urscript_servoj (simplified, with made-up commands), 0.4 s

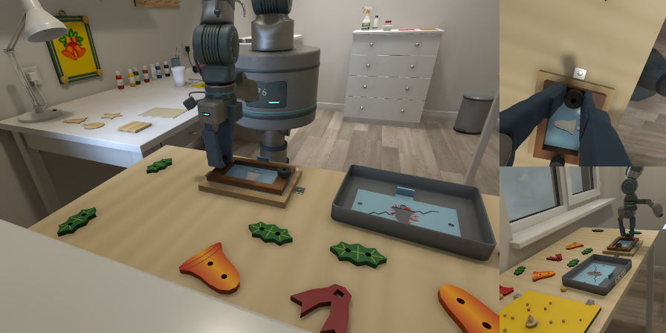R joints 2 52 106 -2 22 -79, 553 -17 46, -1 -1 -100, -98 18 0, 29. Torso joints 252. Base. Camera 1124 205 340, -85 -24 -47, -25 97 -3
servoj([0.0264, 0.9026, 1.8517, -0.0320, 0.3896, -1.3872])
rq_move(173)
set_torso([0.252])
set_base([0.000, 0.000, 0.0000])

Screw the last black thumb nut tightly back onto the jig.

servoj([0.0087, 0.9141, 1.8201, -0.0099, 0.4118, -0.4620])
rq_move(186)
